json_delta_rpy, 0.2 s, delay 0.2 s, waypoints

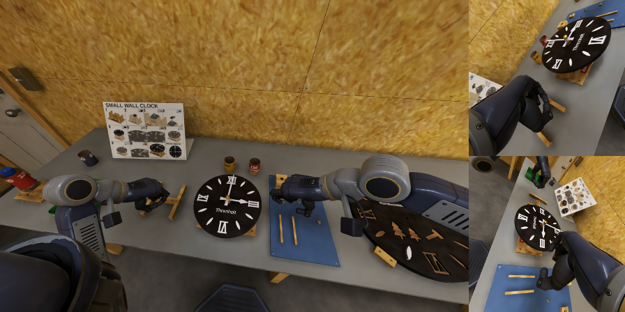R 353 -112 204, 1 2 -100, 37 93 2, 24, tips 17 19 106, 17 74 108, 6 43 74, -10 40 66, -22 40 59. L 331 302 144, 0 0 -100, -82 57 0, 0, tips 18 -40 105, 19 -52 107, 7 -44 68, -10 -42 60, -21 -40 55. Base. Camera 113 12 634, 70 10 -70, 15 -99 0

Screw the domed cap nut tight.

{"done": true}
